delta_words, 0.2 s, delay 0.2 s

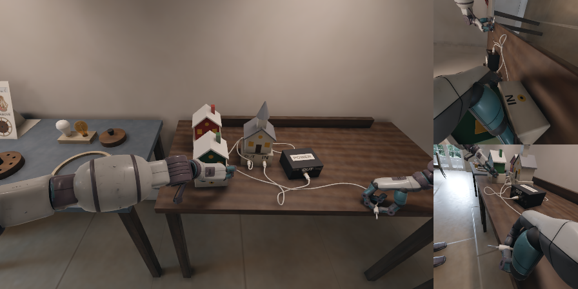R 608 701 450, -26 91 -32, -79 -1 62, 1, tips 24 41 133, 27 70 135, 9 55 85. L -14 635 585, -3 67 74, -100 -3 -2, 119, tips 25 29 145, 29 -134 150, 6 -128 152. Base. Camera 702, 0 64 77, 100 0 0

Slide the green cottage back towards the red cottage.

R right 2 down 3 away 2 tipaway 0 close 1t500502499i500498499m500500500 L right 21 down 5 away 8 cw 1 tipright 1t496469508i500521506m500502500 B500500500
